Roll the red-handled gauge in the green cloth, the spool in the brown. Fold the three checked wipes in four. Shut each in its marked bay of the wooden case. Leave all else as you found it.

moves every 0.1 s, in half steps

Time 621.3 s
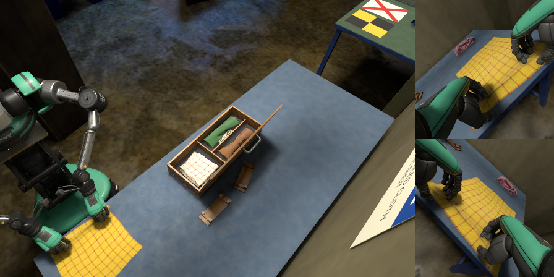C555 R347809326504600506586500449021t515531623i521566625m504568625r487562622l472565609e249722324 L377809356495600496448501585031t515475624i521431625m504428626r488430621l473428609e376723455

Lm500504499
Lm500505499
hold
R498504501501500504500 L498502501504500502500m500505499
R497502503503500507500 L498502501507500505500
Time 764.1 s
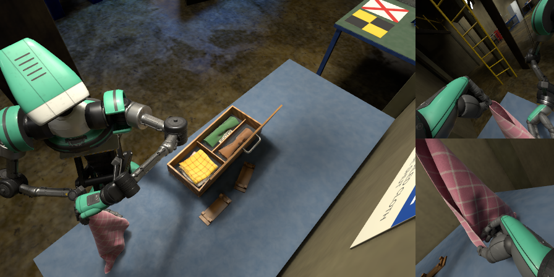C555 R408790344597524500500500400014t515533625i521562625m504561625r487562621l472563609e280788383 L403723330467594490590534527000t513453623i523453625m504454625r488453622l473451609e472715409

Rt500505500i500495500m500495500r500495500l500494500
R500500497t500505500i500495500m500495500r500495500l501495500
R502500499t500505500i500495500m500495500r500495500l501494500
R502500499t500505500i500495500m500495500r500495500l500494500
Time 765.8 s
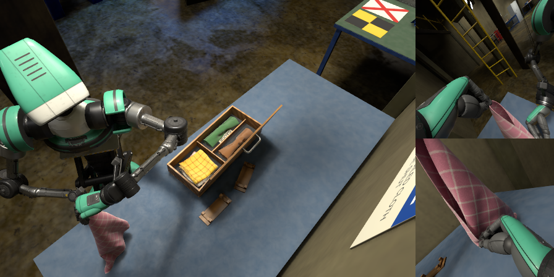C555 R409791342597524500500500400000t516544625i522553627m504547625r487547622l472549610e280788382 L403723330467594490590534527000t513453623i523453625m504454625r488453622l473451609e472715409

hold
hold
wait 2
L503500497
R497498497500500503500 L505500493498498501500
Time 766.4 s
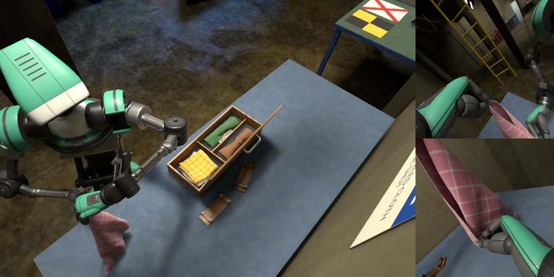C555 R409790342597524500500500400000t516544625i522553627m504547625r487547622l472549610e280788382 L403723329467594490590534527000t513453623i523453625m504454625r488453622l473451609e472715409

R493496495499500506500 L507500487498494501500
R491496492499500506500 L509498480498492501500
R488494489499500508500 L510500471498490501500
R486490486499502511500 L514500466498486501500
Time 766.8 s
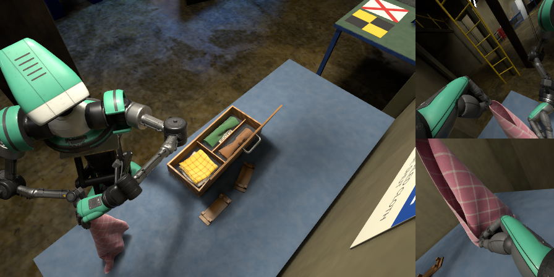C555 R407790341596528500500499400000t516544625i522553627m504546625r487547622l472549610e279786379 L405723325467594488588535531000t513453623i523453625m504454625r488453622l473451609e472715408

R483486483497502515500 L519500459497484503500
R482484481497502515500 L520500455498482504500
R478480479497502518500 L522502451498480504500
R476476480497502518500 L523502448497478503500e494494492
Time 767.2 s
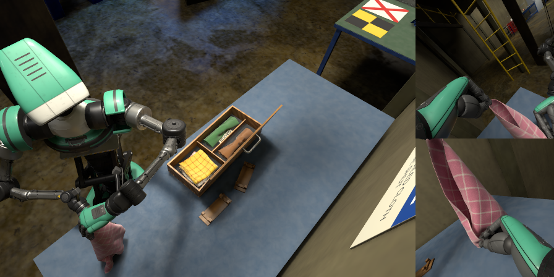C555 R403787337592539498499497400000t516544625i522554627m504546625r487547622l472549610e276781374 L409723316467593483583538541000t513453623i523453625m504454625r488453622l473451609e470715406

R475472482495502519500 L522500451497478503500e494492492
R475470482495502519500 L519498454495480504500e494494492
R475470482496502521500 L519500456495480504500
R475468485497502518500 L519500456497480503500
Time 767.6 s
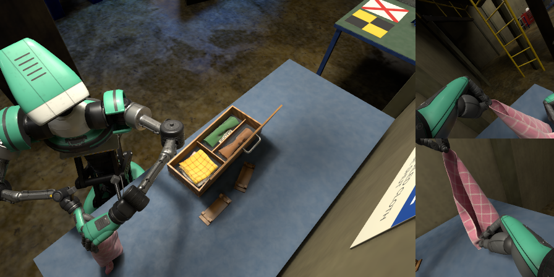C555 R398782333586551495498494400000t516545625i522554627m504546625r487547622l472549610e274774368 L413723306468591476575541552000t513453623i523453625m504454625r488453622l473451609e469714404

R474470487497502518500e490462472 L517502461497480503500
R474466487495502519500e491460473 L515500462497482503500
R473464489496502521500 L515498465497482503500
R474460490496502521500 L516498466497482503500
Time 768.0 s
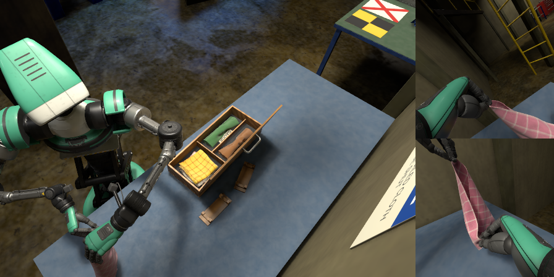C555 R392776330578562492497491400000t516545625i522554627m504546625r487547622l472549610e272766363 L417724297469590470567543561000t513453623i523453625m504454625r488453622l473451609e467714402

R475460492496502521500 L515502470497484503500
R475458492495502519500 L513500472496484501500
R475456492497502518500 L511500473496484501500
R475454492497502518500 L511498476497486503500
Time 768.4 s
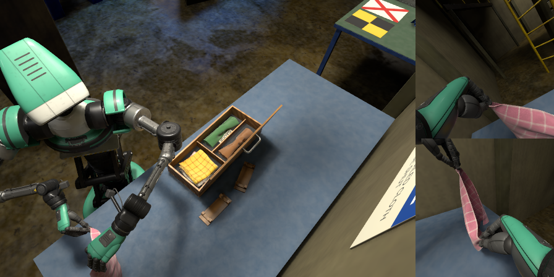C555 R386768328569572489497488401000t516545625i522554627m504546625r487547622l472549610e272760359 L420724291472589465559545567000t514453623i523453625m504454625r488453622l473451609e466714401

R477452493496502521500 L510500477498486501500
R477450493496502521500e510458477 L509500480498486501500
R479448494498502520500e511456476 L508500481498486501500
R479446494497504518500 L507498484497488503500e497490497
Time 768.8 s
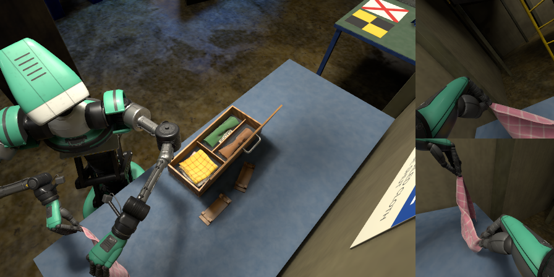C555 R382759326559580487498485401000t516545625i522554627m504546625r487547622l472549610e273752355 L422724287474589462553546571000t513453623i523452625m504454625r488453622l473451609e465713400

R481444492495502519500 L506500485497488503500
R481444492495502519500 L506498488497488503500
R482444494496502521500 L506500488498488501500
R483442495496504521500 L504498489498490501500
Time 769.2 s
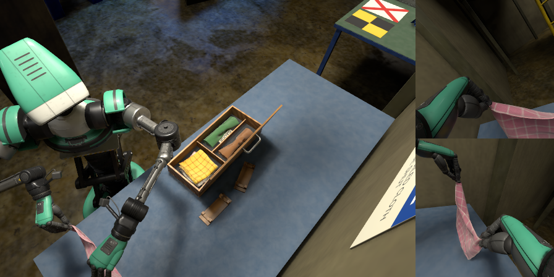C555 R377747324546587483498482402000t516545625i522554627m504546625r487547622l472549610e277744351 L423724283476588458545548575000t513453623i523453625m504454625r488453622l473451609e465712400

R486440496497502518500 L504500492498490501500
R486442496497502518500 L503500495498490501500
R488442494497502518500 L502498496498490501500
R489444493497502518500 L500498497498492501500
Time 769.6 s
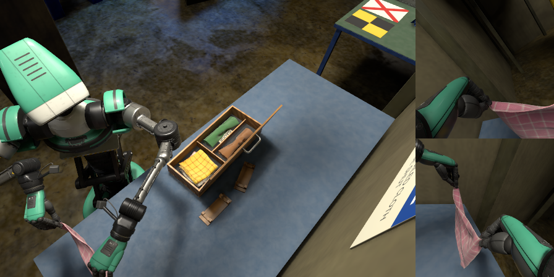C555 R373735323534592480499479402000t516546625i522554627m504546625r487547622l472549610e282735348 L424724282478587456539549578000t513453623i523453625m504454625r488453622l473451609e465710400

R493452495497502515500e519454492 L502500499498494501500
R495460497497502513500e512452496 L502500499500494500500
R496468495496502511500e504454499 L500498500500496500500
R495474497498502510500e503462500
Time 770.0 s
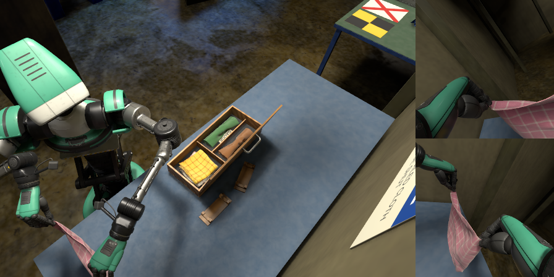C555 R372727322524594478500477403000t516546625i522554627m504546625r487547622l472549610e285726347 L424724281479587455536550579000t513453623i523453625m504454625r488453622l473451609e465709401

R499482498e501470502 L500500500500498500500
R500490500500500503500e497478503 L500500500
hold
hold
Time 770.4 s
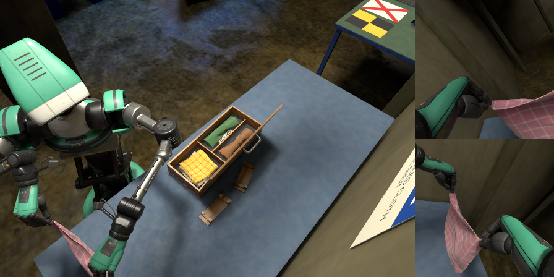C555 R371724321521595477501476403000t516546625i522554627m504546625r487547622l472549610e285721347 L424724281480587455535550579000t513453623i523453625m504454625r488453622l473451609e465709401

L498500501
R500498500
hold
hold
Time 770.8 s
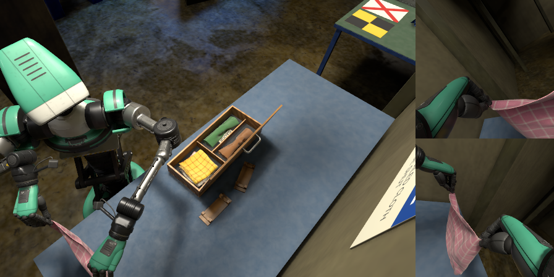C555 R371724321522595477501476403000t516546625i522554627m504546625r487547622l472549610e285721347 L424724281480587455535550579000t513453623i523453625m504454625r488453622l473451609e465709401

hold
hold
hold
hold
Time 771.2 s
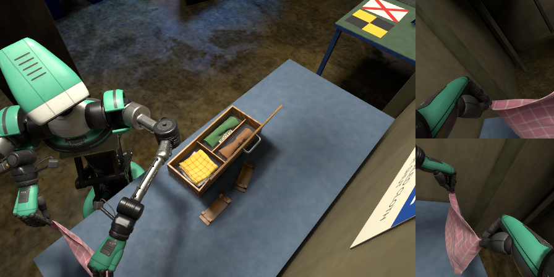C555 R371724321522595477501476403000t516546625i522554627m504546625r487547622l472549610e285721347 L424724281480587455535550579000t513453622i523453625m504454625r488453622l473451609e465709401

hold
hold
hold
hold
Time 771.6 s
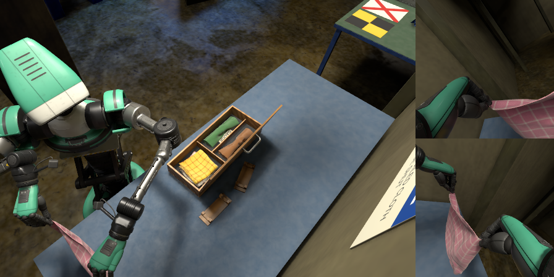C555 R371724321522595477501476403000t516546625i522554627m504546625r487547622l472549610e285721347 L424724281480587455535550579000t513453622i523453625m504454625r488453622l473451609e465709401

hold
hold
hold
hold
hold
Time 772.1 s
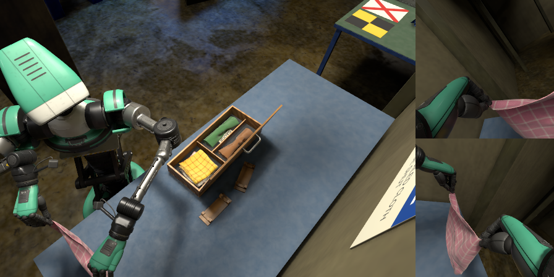C555 R371724321522595477501476403000t516546625i522554627m504546625r487547622l472549610e285721347 L424724281480587455535550579000t513453622i523453625m504454625r488453622l473451609e465709401

hold
hold
hold
B499501499
B494504497
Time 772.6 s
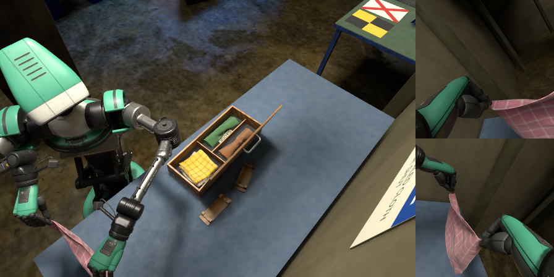C555 R371724321522595477500476403000t516546625i522554627m504546625r487547622l472549610e285721347 L424724281480587455535550579000t513453622i523453625m504454625r488453622l473451609e465709401

B487509494
B478516490
B470522486
B463527483
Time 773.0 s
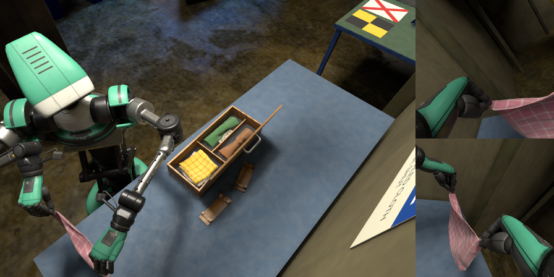C555 R372724332521595477497477403000t516546625i522554627m504546625r487547622l472549610e286721359 L423724290478587456538549578000t513453623i523453625m504454625r488453622l473451609e468709407

B458530481
B455533480
B454534479
B454534479
